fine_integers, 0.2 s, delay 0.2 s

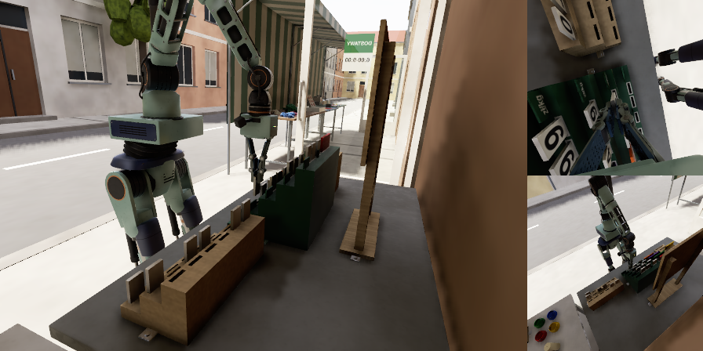R 447 -92 165, 0 0 -100, -100 5 0, 6. Base. Camera 763 -888 422, -33 90 -29, 93 36 4
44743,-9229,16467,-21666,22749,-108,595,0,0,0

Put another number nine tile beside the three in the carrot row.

44793,-8946,15411,-21648,22711,-94,16,-8,0,0
